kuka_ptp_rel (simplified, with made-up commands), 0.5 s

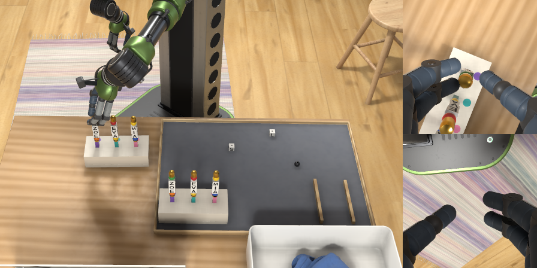R joints -21 -12 37 14 -63 10, 73 -199 641, 0 -1 -100, 100 0 0, 27, tips 0 -23 145, 12 22 147, -12 22 147. L joints 18 26 61 43 -104 35, 633 278 983, 35 -22 -91, -53 -85 0, 19, tips 0 19 145, 12 -18 146, -12 -18 147. Torso joints 819. Base. Camera 1330 1181 2102, -54 -42 -73, -63 78 2

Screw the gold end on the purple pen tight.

R: GRIP(27.2)
L: PTP_REL {A1 -1.54, A2 -7.00, A3 10.44, A4 2.39, A5 12.82, A6 17.83}
L: GRIP(19.4)
